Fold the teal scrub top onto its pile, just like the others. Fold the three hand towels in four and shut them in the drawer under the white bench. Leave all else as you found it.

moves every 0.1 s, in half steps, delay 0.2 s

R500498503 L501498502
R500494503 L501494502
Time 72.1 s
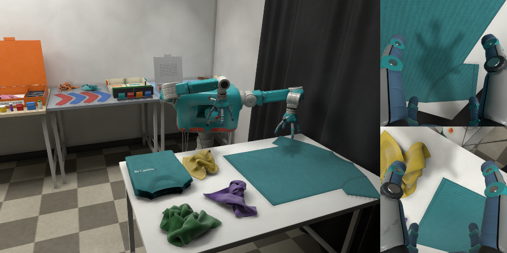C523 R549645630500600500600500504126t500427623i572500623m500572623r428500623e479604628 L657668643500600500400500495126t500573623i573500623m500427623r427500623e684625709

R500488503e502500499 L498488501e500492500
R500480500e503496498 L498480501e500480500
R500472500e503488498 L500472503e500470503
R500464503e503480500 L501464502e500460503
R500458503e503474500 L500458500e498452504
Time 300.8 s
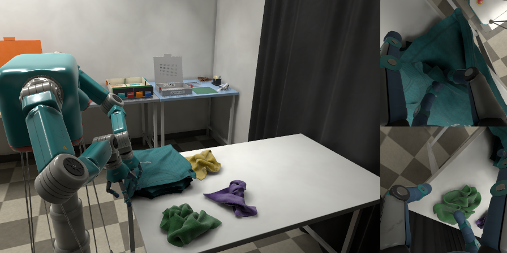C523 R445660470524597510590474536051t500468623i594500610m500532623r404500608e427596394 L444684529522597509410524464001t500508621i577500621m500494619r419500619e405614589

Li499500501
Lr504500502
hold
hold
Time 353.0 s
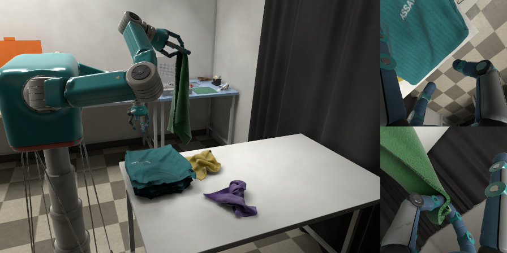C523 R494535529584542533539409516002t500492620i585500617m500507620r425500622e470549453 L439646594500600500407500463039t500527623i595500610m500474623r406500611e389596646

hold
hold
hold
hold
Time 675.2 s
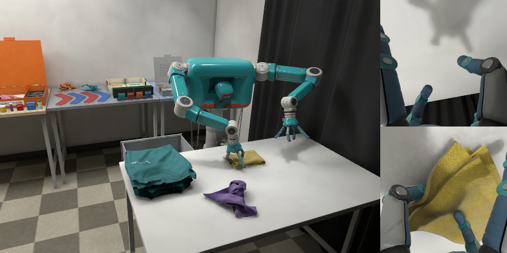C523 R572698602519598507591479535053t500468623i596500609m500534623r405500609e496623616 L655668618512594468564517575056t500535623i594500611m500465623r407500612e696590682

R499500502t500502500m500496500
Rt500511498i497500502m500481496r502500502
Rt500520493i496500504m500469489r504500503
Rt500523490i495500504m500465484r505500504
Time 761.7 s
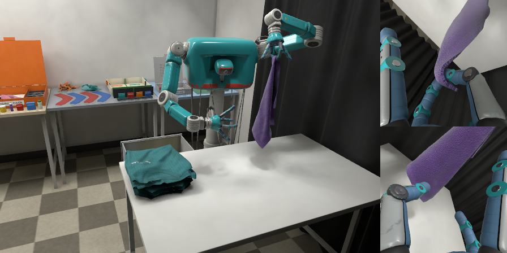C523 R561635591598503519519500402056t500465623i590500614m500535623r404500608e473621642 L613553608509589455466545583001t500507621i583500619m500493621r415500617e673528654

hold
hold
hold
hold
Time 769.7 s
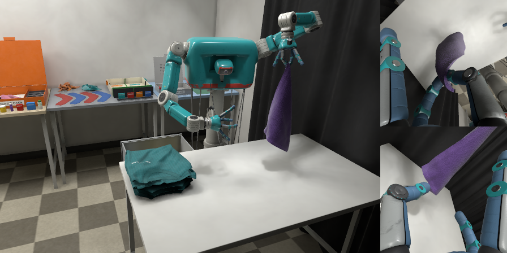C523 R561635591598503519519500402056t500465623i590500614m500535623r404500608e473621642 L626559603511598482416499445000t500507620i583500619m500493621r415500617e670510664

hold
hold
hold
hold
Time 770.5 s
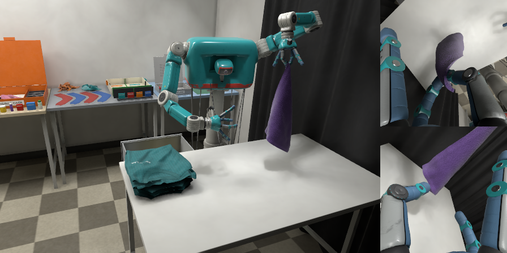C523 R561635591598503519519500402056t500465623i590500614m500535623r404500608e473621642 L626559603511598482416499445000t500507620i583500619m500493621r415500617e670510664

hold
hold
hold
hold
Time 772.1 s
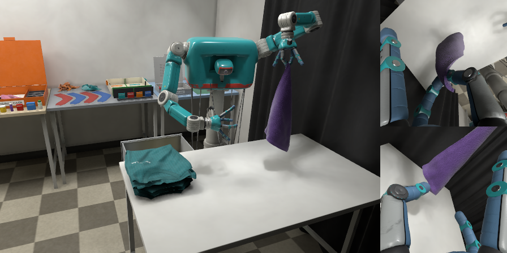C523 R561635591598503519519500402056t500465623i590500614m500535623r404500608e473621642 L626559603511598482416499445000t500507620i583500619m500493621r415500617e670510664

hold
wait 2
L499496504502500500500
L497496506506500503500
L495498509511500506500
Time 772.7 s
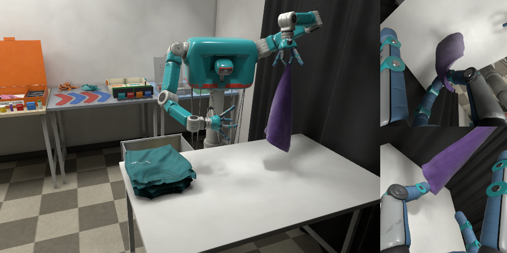C523 R561635591598503519519500402056t500465623i590500614m500535623r404500608e473621642 L626559603511598482416499445000t500507620i583500619m500493621r415500617e670510664

L492498511515500506500
L492498513517500507500
L490498515519500507500
L490498515519500509500
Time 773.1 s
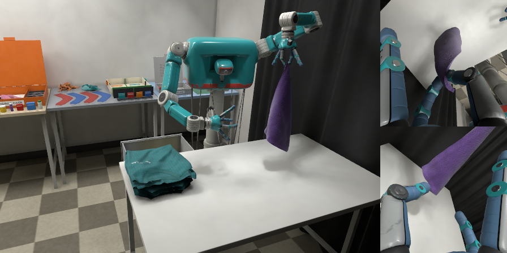C523 R561635591598503519519500402056t500465623i590500614m500535623r404500608e473621642 L625559605507599491416501446000t500507620i583500619m500493621r415500617e670511663

L492498513519500509500
L492498515521498509500
L490498515521498509500
L490498515521500507500
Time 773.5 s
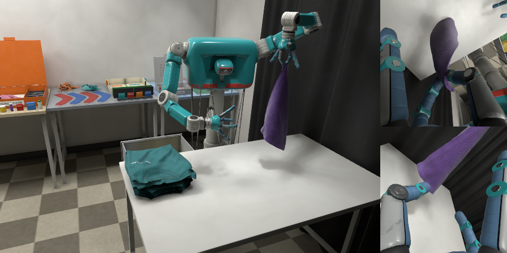C523 R561635591598503519519500402056t500465623i590500614m500535623r404500608e473621642 L623559608500600505416503446000t500507620i583500619m500493621r415500617e668512660

L490498515519500507500
L490498515519500509500
L492498515521500509500e489498492
L492500515521500509500e485492494
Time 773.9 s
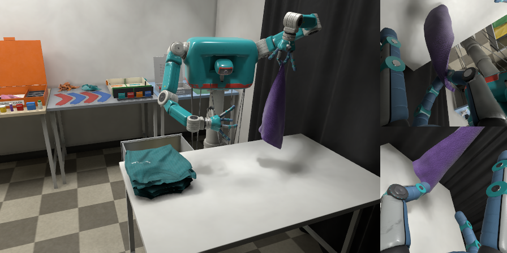C523 R561635591598503519519500402056t500465623i590500614m500535623r404500608e473621642 L620559611494598520416506446000t500507620i583500619m500493621r415500617e667514657

L490498515519500509500e489498492
L490498515519500507500e493506491
L492500515521498507500
L492500513521498509500
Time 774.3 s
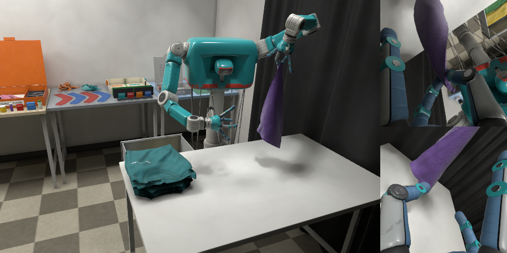C523 R561635591598503519519500402056t500465623i590500614m500535623r404500608e473621642 L618559614488593535415508447000t500507620i583500619m500493621r415500617e664514655

L492500513519500509500
L492498515519500509500
L489498517521500509500
L492500515519500507500
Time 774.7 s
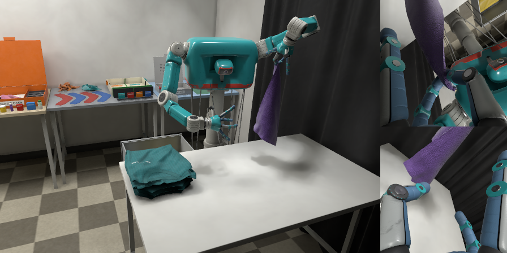C523 R561635591598503519519500402056t500465623i590500614m500535623r404500608e473621642 L616560617481585550415511448000t500507620i583500619m500493621r415500617e664516652

L492500511515500506500
L495498509512500504500
L495498507508500503500
L497498506
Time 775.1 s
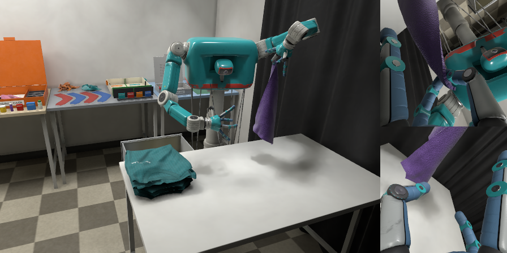C523 R561635591598503519519500402056t500465623i590500614m500535623r404500608e473621642 L614560619477577560414513450000t500507620i583500619m500493621r415500617e663519650

hold
hold
hold
hold
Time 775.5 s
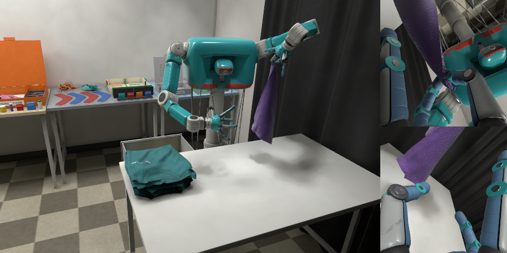C523 R561635591598503519519500402056t500465623i590500614m500535623r404500608e473621642 L614560620476576561414513450000t500507620i583500619m500493621r415500617e663520650

hold
hold
hold
hold
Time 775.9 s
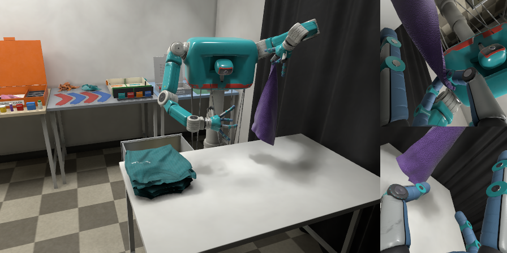C523 R561635591598503519519500402056t500465623i590500614m500535623r404500608e473621642 L614560620476576561414513450000t500507620i583500619m500493621r415500617e663519650

hold
hold
hold
hold
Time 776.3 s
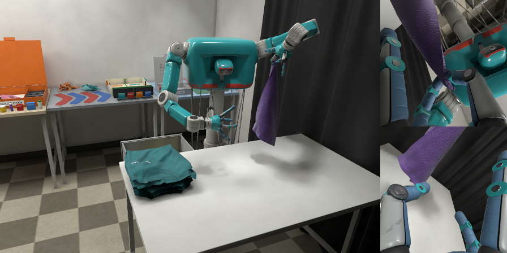C523 R561635591598503519519500402056t500465623i590500614m500535623r404500608e473621642 L614560620476576561414513450000t500507620i583500619m500493621r415500617e663519650

hold
hold
hold
hold
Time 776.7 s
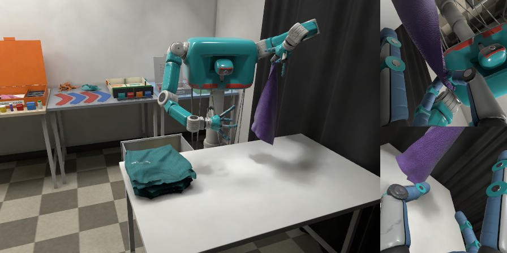C523 R561635591598503519519500402056t500465623i590500614m500535623r404500608e473621642 L614560620476576561414513450000t500507620i583500619m500493621r415500617e663519650

hold
hold
hold
hold
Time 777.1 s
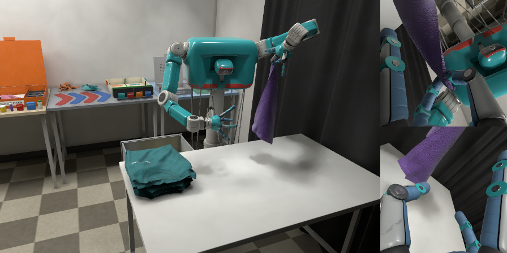C523 R561635591598503519519500402056t500465623i590500614m500535623r404500608e473621642 L614560620476576561414513450000t500507620i583500619m500493621r415500617e663519650

hold
hold
hold
hold
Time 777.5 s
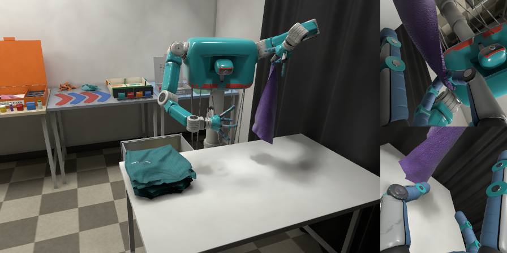C523 R561635591598503519519500402056t500465623i590500614m500535623r404500608e473621642 L614560620476576561414513450000t500507620i583500619m500493621r415500617e663519650

hold
hold
hold
hold
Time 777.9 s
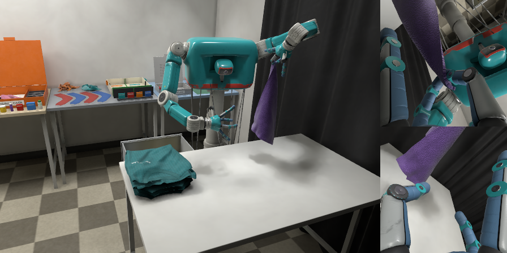C523 R561635591598503519519500402056t500465623i590500614m500535623r404500608e473621642 L614560620476576561414513450000t500507620i583500619m500493621r415500617e663519650

hold
hold
hold
hold
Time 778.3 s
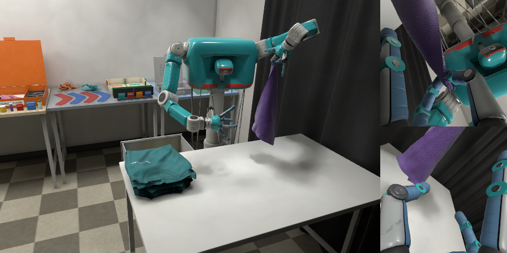C523 R561635591598503519519500402056t500465623i590500614m500535623r404500608e473621642 L614560620476576561414513450000t500507620i583500619m500493621r415500617e663519650

hold
hold
hold
hold
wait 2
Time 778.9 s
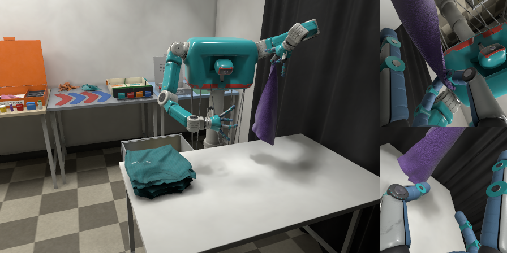C523 R561635591598503519519500402056t500465623i590500614m500535623r404500608e473621642 L614560620476576561414513450000t500507620i583500619m500493621r415500617e663519650

hold
hold
hold
hold
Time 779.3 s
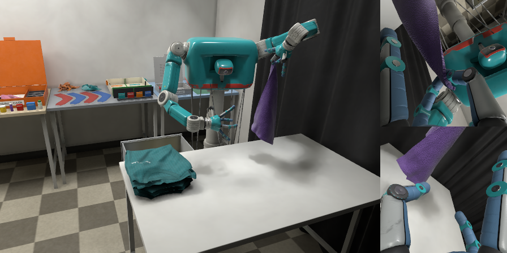C523 R561635591598503519519500402056t500465623i590500614m500535623r404500608e473621642 L614560620476576561414513450000t500507620i583500619m500493621r415500617e663519650

hold
hold
hold
hold
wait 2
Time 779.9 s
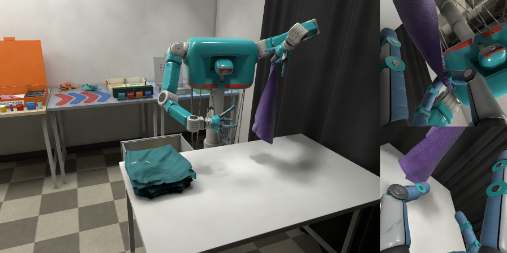C523 R561635591598503519519500402056t500465623i590500614m500535623r404500608e473621642 L614560620476576561414513450000t500507620i583500619m500493621r415500617e663519650

hold
hold
hold
hold
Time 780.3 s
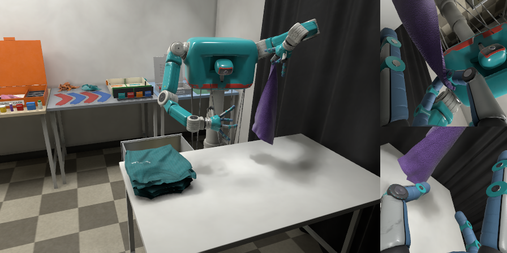C523 R561635591598503519519500402056t500465623i590500614m500535623r404500608e473621642 L614560620476576561414513450000t500507620i583500619m500493621r415500617e663519650

hold
R501498506500502500500t500501500i506500494m500498500 L500496502502498500500
R502498510t500507498i505500495m500491498r501500502 L502496502502496500500
R504502515500504500500t500503499i506500495m500496499r500500501 L502496502502496500500
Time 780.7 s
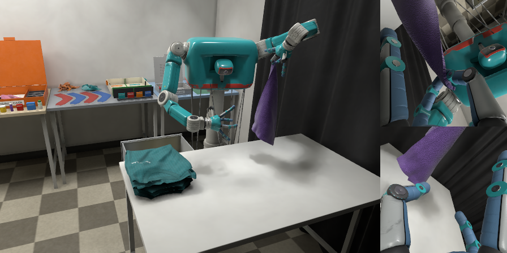C523 R561635591598503519519500402056t500465623i590500614m500534623r404500608e473622643 L614560620476576561414513450000t500507620i583500619m500493621r415500617e663520650

R505502519500506498500t500508498i503500497m500489497r502500502 L502496502502494502500
R506504525500508498500t500498501i506500495m500503501r499500500 L502496500502492502500
R506504527498510498500i503500497 L502494500504490503500
R506504527500510498500 L502494500504490503500
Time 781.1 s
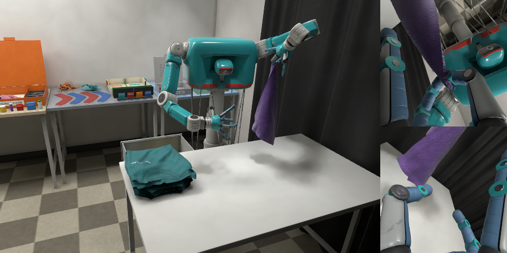C523 R562636594599502516516500401042t500471622i593500612m500527621r405500610e471625647 L614560620473574561416513447000t500507620i583500619m500493621r415500617e664520650

R508504527500510498500i503500498e490514529 L502496500504492503500
R508504527500508498500i502500498 L502496500504492501500
R506506527500508498500i503500497 L502494500504490501500
R508506527501510496500 L502494500504490503500
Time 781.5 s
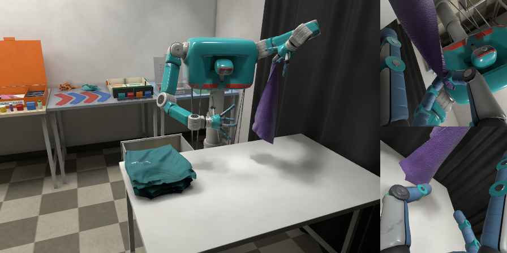C523 R564638600600501508508500400051t500468623i594500610m500532623r404500608e469628654 L615559619468572561420513442000t500507620i583500619m500494621r415500617e665521651

R508504527499510496500i501500499 L504496501504492503500
R508504527498508498500 L504496501504492503500
R508504525500508498500 L502494500502490502500
R508504525500510498500 L502494500502490502500
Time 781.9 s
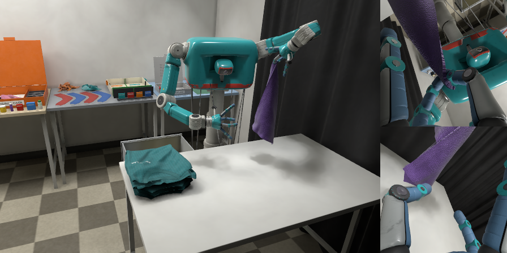C523 R565639605600499502502499400051t500468623i596500608m500532623r404500608e469631662 L615559619463570561424514437000t500507620i583500619m500494621r415500617e666521652

R508504527500510498500 L502494500504492501500
R508504529500508498500 L502494500504492501500
R508504527500508498500 L502494500504490503500
R507506523500508498500 L502496500504490503500
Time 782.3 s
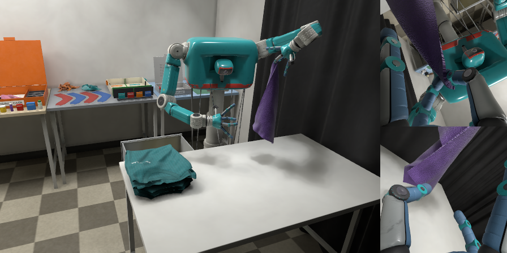C523 R567641611600498494494500400051t500468623i596500608m500532623r404500608e469633669 L616558618457568560428515432000t500507620i583500619m500494621r415500617e667521653

R505502521500508498500 L502496500502492502500e501492506
R504502515500506498500
R502500510 L500496502500498500500
R501500506500502500500 L500498502502498500500
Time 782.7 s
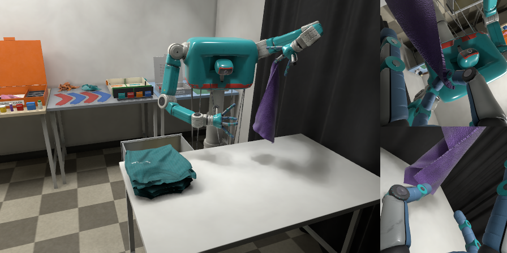C523 R569642615599496489489500401051t500468623i596500608m500532623r404500608e470635676 L616558618453566558432515428000t500507620i583500619m500494621r415500617e668521654

hold
hold
L500496502
hold
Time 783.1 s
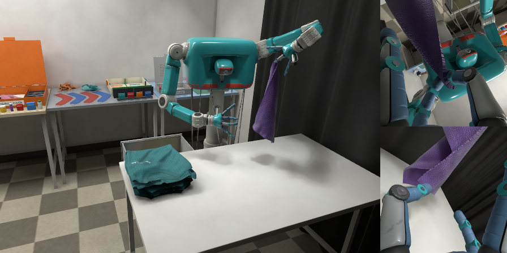C523 R569643615599496488488500401051t500468623i596500608m500532623r404500608e470635677 L616558618452566558433515428000t500507620i583500619m500494621r415500617e668521654

hold
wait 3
Re488494486
Re472488472
Re465484462
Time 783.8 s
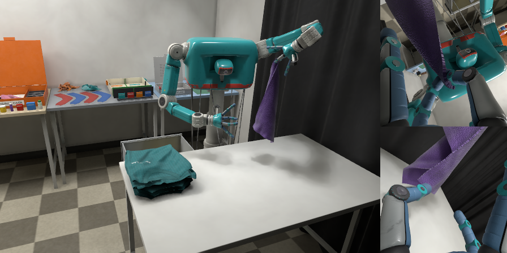C523 R569643616599496488488501401051t500468623i596500608m500532623r404500608e469635676 L616558618452566558433515428000t500507620i583500619m500494621r415500617e668521654

R500498502e467484461
Re471484463
R501498504t500501500m500498500e481488475
R503500507498502500500t500506499i498500502m500492498r502500502e498498498
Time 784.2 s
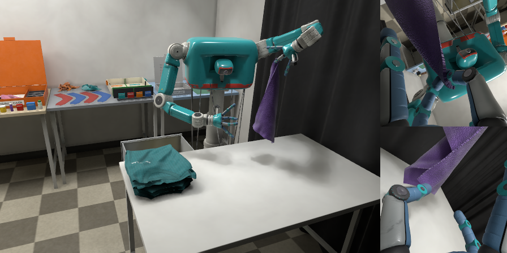C523 R569643616599496488488501401051t500468623i596500608m500532623r404500608e462631668 L616558618452566558433515428000t500507620i583500619m500494621r415500617e668521654

R506500511498504498500t500501500i500500501m500498500r500500501e510508518
R510504516500506498500t500506499i498500502m500492498r503500502e514512528
R513504520501508496500t500498501i501500499m500503501r500500499e519514533
R517506523499508496500r499500499
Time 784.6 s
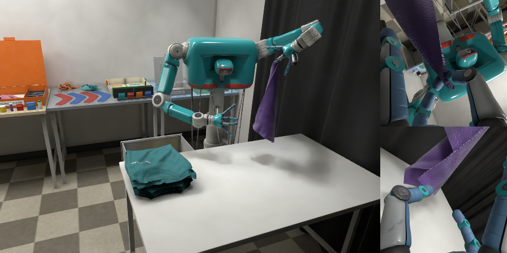C523 R570644617599495485485500401043t500471623i596500609m500528622r404500609e462632670 L616558618452566558433515428000t500507620i583500619m500494621r415500617e668521654

R519506525499510496500r498500498
R521506525499510496500r498500498
R523506524499510494500r497500497
R525506522499510494500r498500498
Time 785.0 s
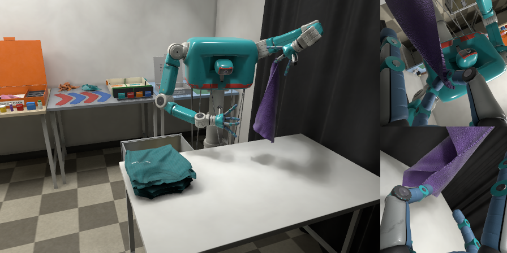C523 R574645621598492479479500402047t500470623i595500610m500530623r407500611e468635678 L616558618452566558433515428000t500507620i583500619m500494621r415500617e668521654

R526506518499510496500r498500498
R526506516499510496500
R528506514499510496500r498500498
R530502515499508496500r498500498
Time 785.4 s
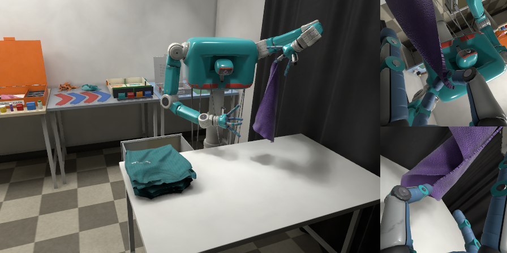C523 R580647626595488471471500404048t500469623i595500610m500530623r409500613e476637687 L616558618452566558433515428000t500507620i583500619m500494621r415500617e668521654

R530502513499508496500
R529502512499508496500
R529504512498508498500r496500497
R530502513498508498500
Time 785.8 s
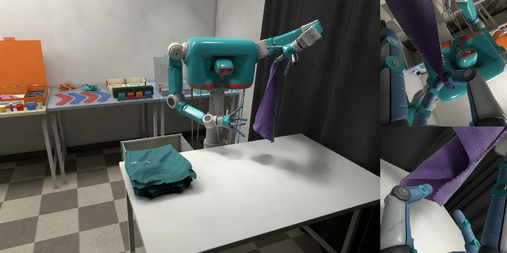C523 R586648628593484466465500406048t500469623i595500610m500530623r410500614e486637694 L616558618452566558433515428000t500507620i583500619m500494621r415500617e668521654

R527502508499508496500
R522500499499508496500r497500497e535494509
R518500488498508498500r497500497e525496496
R513498480r497500497e515498480
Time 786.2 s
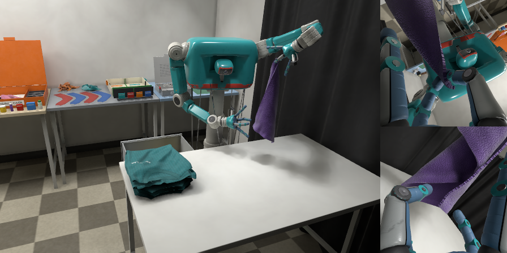C523 R592649630590481460460500409048t500469623i595500610m500530623r406500611e495636698 L616558618452566558433515428000t500507620i583500619m500494621r415500617e668521654

R510498473r498500498e507500467
R510498471e504502462
R510498473e505500466
R509496477r498500498e506500471
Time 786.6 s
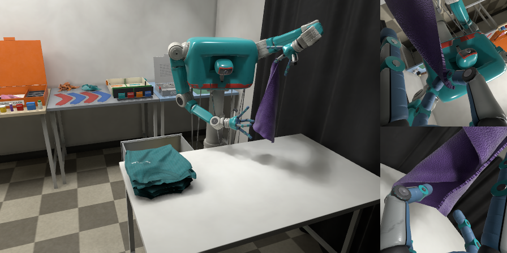C523 R594649625589481459458500409048t500469623i595500610m500530623r407500612e497636692 L616557618452566558433515428000t500507620i583500619m500494621r415500617e668521654

R509496481r498500498e506498475
R506498487r498500498e503500478
R503498492e500500486
hold
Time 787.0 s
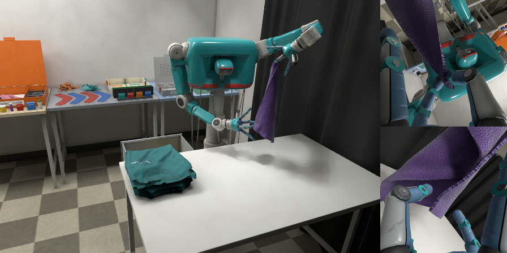C523 R596649619589481459458500409048t500469623i595500610m500530623r409500613e498635687 L616558618452566558433515428000t500507620i583500619m500494621r415500617e668521654

hold
hold
Rt500502500i501500499r494500495
R500498500t500503499m500497499
R500498498t500508497i499500500m500490497r496500496
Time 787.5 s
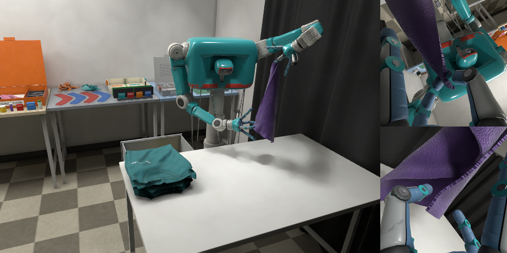C523 R596649619589481458458500409047t500470623i595500610m500530623r409500613e498635686 L616558618452566558433515428000t500507620i583500619m500494621r415500617e668521654

Rt500504500i502500498m500496500r497500497
R500496498t500503501i502500498m500497501
Rt500502502m500499502
R500498498t500501500m500498500
